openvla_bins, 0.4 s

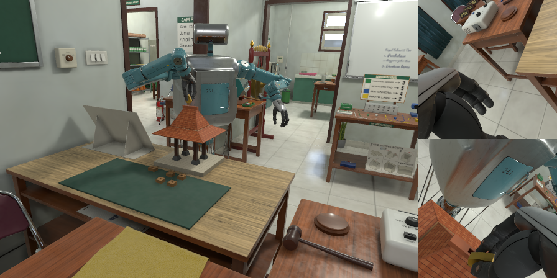R -104 -208 1424, -3 97 24, 51 -19 84, 9, tips 15 34 124, 22 57 126, 4 58 126. L 409 -91 1633, -2 95 30, -48 -27 83, 45, tips 15 -17 124, 21 -77 125, 4 -77 126. Base. Camera 592, 2 -95 -30

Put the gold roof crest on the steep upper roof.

132 128 144 127 128 128 0 128 128 128 128 128 128 128 128 128 128 128 128 128 128 128 119 128 128 128 128 128 128 128 128 128 128 128 128
